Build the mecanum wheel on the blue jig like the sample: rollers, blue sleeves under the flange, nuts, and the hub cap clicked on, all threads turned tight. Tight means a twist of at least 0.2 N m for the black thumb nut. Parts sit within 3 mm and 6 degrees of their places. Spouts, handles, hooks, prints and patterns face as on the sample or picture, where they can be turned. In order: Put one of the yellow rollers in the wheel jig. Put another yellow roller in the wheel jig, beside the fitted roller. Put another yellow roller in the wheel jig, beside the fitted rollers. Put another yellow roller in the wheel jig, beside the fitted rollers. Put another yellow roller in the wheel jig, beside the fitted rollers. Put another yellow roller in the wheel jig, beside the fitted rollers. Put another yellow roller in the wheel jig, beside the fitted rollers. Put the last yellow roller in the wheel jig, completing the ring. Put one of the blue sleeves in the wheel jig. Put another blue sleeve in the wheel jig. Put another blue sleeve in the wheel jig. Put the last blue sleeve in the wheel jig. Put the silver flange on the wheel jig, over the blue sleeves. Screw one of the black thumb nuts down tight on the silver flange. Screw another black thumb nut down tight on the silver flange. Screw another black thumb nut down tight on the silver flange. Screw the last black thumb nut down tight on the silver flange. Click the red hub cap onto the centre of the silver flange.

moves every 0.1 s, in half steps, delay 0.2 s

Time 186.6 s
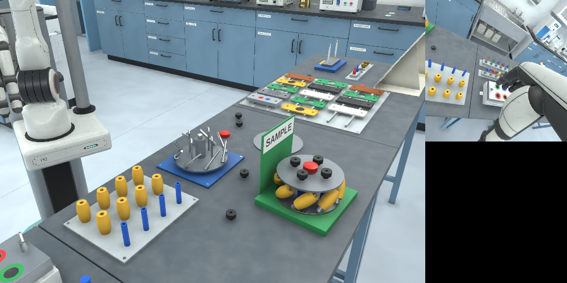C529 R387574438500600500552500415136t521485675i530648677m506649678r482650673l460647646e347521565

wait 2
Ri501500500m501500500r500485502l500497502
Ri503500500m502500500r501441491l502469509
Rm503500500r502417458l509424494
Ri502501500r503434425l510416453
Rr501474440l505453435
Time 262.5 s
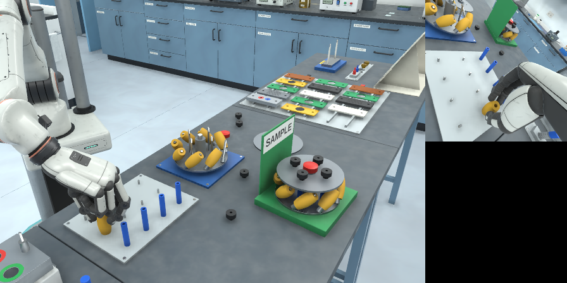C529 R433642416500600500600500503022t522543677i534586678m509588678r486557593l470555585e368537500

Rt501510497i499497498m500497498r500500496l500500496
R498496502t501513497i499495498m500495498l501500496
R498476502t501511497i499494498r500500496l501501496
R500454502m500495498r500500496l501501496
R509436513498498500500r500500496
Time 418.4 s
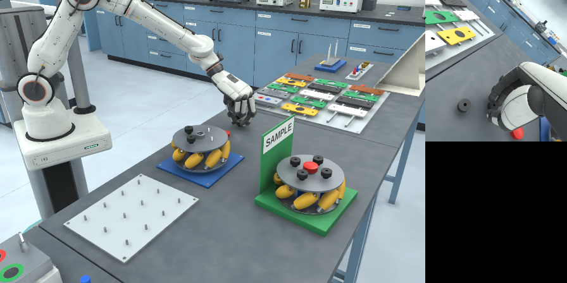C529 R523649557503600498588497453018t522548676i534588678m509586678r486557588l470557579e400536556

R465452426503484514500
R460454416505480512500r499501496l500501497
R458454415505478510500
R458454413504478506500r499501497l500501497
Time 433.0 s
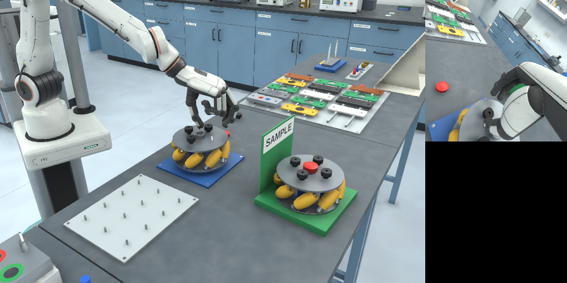C529 R499624502510599500599490499055t521528677i534605678m509605678r486558593l469555584e373524538

R520506527
R526506526
R525502518t502506499
R526500504t501509499
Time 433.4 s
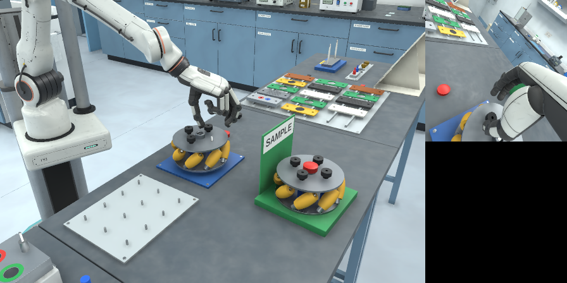C529 R502625506509600500600491499061t520522677i534605678m509605678r486558593l469555584e374524538

R528498494t499510499
R523496480t497510499
R514498471t495507499
R504498464t492505499
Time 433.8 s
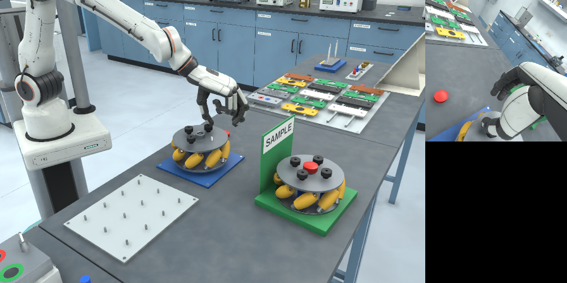C529 R508625507509600500600491498055t526528677i534605678m509605678r486558593l469555584e379525538

R491496462t491499500
R480496469t493495501
R473494480t496493501
R465488492t499493501
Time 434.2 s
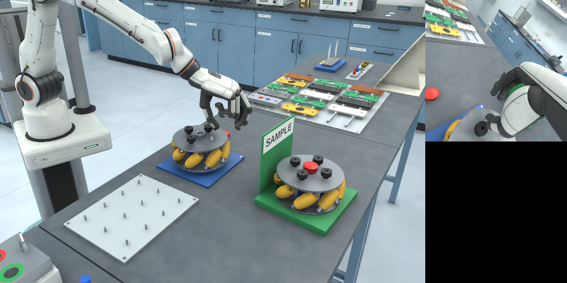C529 R508625499510600500600490498047t520537675i534605678m509605678r486558593l469555584e381527535

R460486503t501494501
R463492519t503497500
R474504532t503499500
R496510536t503500500
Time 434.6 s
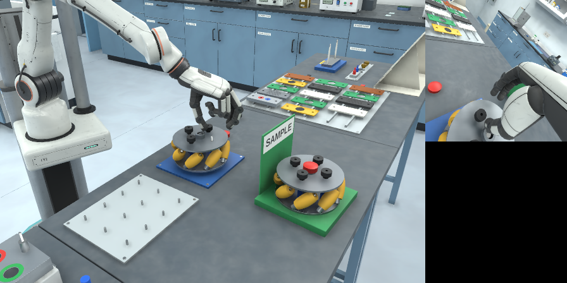C529 R501623499510599500599490499055t518528677i534605678m509605678r486558593l469555584e376525536

R516510535
R526504526t501501500
R529500516
R530496502t501506499
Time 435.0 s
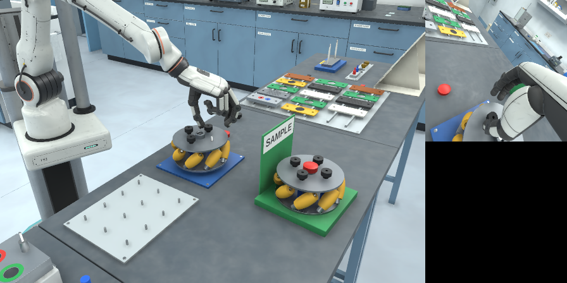C529 R501625506510600500600490499059t521524677i534605678m509605678r486558593l469555584e374524538

R530498492t500510499
R523496478t498510499
R516496469t495510499
R503498462t492505499
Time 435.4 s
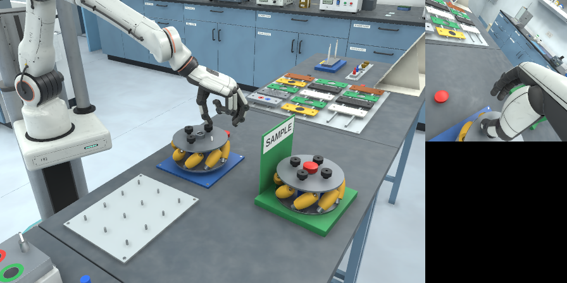C529 R508625507509600500600491499057t526527677i534605678m509605678r486558593l469555584e379526538

R491498460t490501500
R480498469t494496500
R470494478t497493501
R463488490t499493501
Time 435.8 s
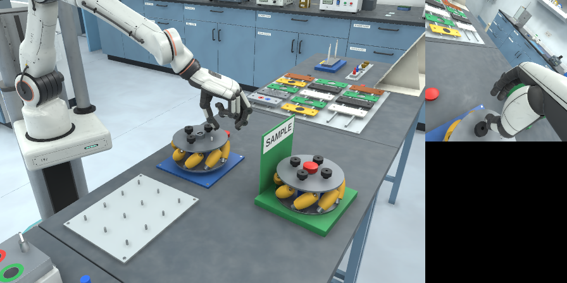C529 R508625500510600500600490499047t519536676i534605678m509605678r486558593l469555584e381527535

R460484503t500494501
R465492518t503497500
R474504532
R496510536t503500500
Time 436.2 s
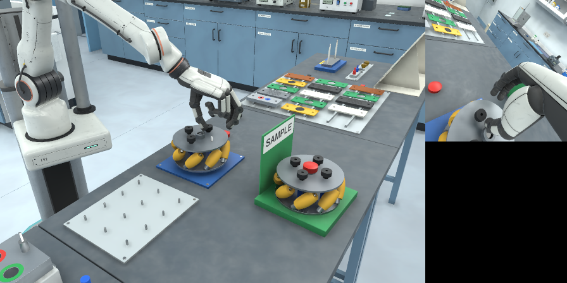C529 R501623499510599500599490499055t518529676i534605678m509605678r486558593l469555584e376525536

R516510535
R526506526
R529500518t502505500
R530496502t501507500
